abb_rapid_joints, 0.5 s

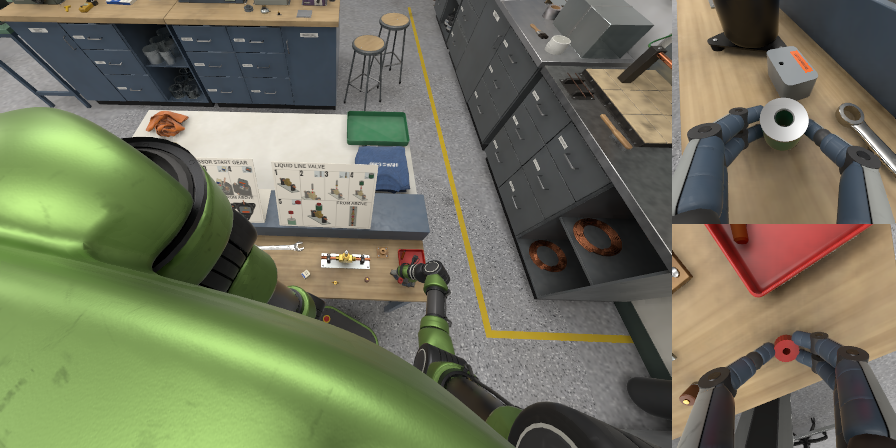R joints -6 3 64 43 -70 77, 431 -115 805, 0 0 -100, 4 -100 0, 18, tips 0 -17 144, 12 17 146, -12 19 146. L joints 98 -19 65 92 -48 -12, 140 534 815, 3 82 -58, 100 -3 0, 38, tips 0 28 145, 12 -27 147, -12 -28 146. Torso joints 832. Base. Head 29 63. Camera 88 31 1817, 40 22 -89, 48 -88 0
T_ROB_R: MoveAbsJ [-5.7,2.6,63.6,43.2,-69.6,76.6], vmax, fine, tool0;
T_ROB_R: g_MoveTo 18.2;
T_ROB_R: Set_thumb [0.0,-17.4,144.4];
T_ROB_R: Set_index [11.5,17.0,145.8];
T_ROB_R: Set_middle [-11.5,18.8,146.2];
T_ROB_L: MoveAbsJ [97.9,-19.2,65.5,92.5,-47.8,-12.2], vmax, fine, tool0;
T_ROB_L: g_MoveTo 38.2;
T_ROB_L: Set_thumb [0.0,27.6,144.8];
T_ROB_L: Set_index [11.5,-27.5,146.6];
T_ROB_L: Set_middle [-11.5,-28.0,146.4];
Set_torso [832.0];
Set_base [0.0,0.0,0.0];
Set_head [28.5,63.1];

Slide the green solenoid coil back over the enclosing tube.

T_ROB_R: MoveAbsJ [-10.8,3.8,72.1,39.2,-85.9,72.4], vmax, fine, tool0;
T_ROB_R: g_MoveTo 2.9;
T_ROB_R: Set_thumb [0.0,-5.4,140.4];
T_ROB_R: Set_index [11.5,8.0,142.8];
T_ROB_R: Set_middle [-11.5,7.2,142.3];
T_ROB_L: MoveAbsJ [87.8,-28.9,93.0,74.3,-48.8,18.3], vmax, fine, tool0;
T_ROB_L: g_MoveTo 23.1;
T_ROB_L: Set_thumb [0.0,11.6,139.8];
T_ROB_L: Set_index [11.5,-12.5,142.6];
T_ROB_L: Set_middle [-11.5,-14.0,142.4];
